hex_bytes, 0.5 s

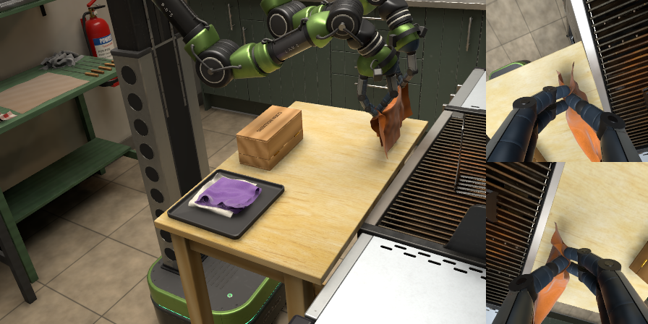R 260 548 1123, 0 100 0, -99 0 11, 0, tips 0 -7 146, 12 5 147, -12 4 147. L 357 549 1272, -1 100 0, 50 1 -87, 0, tips 0 7 146, 12 -5 147, -12 -4 147. Base. Camera 687, -6 51 86, 99 11 0

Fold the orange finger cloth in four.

7FD8067FC800800800FFF8008008008008008008008008007F97F28027F680E803FFF800800800800800800800800800800800800
